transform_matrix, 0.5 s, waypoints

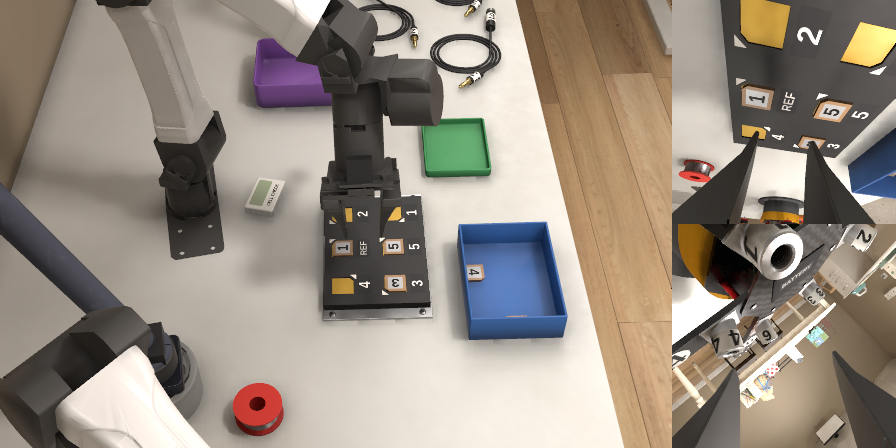R 275 -350 123, 84 34 -42, -8 85 53, 75. L 268 150 56, -7 -46 -89, 98 -18 2, 40. Camera 131 -604 877, 9 68 -73, 98 -18 -4
right matrix: -0.534 -0.084 0.841 0.275 0.409 0.845 0.344 -0.350 -0.740 0.528 -0.417 0.123; gripper: 0.075
left matrix: 0.169 0.983 -0.070 0.268 0.870 -0.182 -0.458 0.150 -0.463 0.017 -0.886 0.056; gripper: 0.040

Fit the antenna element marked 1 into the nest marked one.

left matrix: 0.155 0.984 -0.086 0.243 0.879 -0.177 -0.444 0.155 -0.452 -0.007 -0.892 0.039
